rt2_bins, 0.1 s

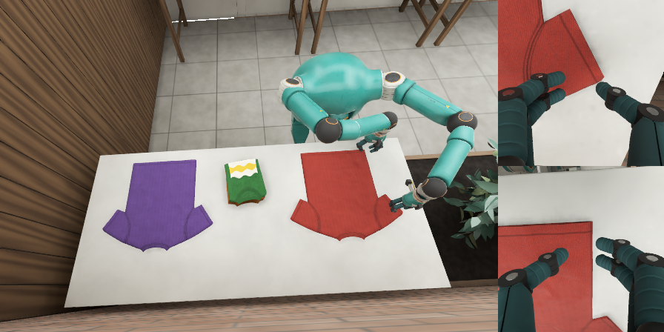R 308 142 860, 1 1 -100, 1 100 1, 32, tips 0 -24 144, 12 25 146, -12 25 146. L 612 213 861, 2 -1 -100, 1 100 -1, 36, tips 0 27 144, 12 -27 146, -12 -27 146. Base. Camera 888 -434 1963, -43 -1 -90, 6 100 -4

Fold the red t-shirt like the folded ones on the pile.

0 128 128 128 128 128 128 188 128 120 130 128 134 129 128 134 129 128 128 128 128 128 128 167 128 128 128 128 128 128 128 128 128 128 128 128
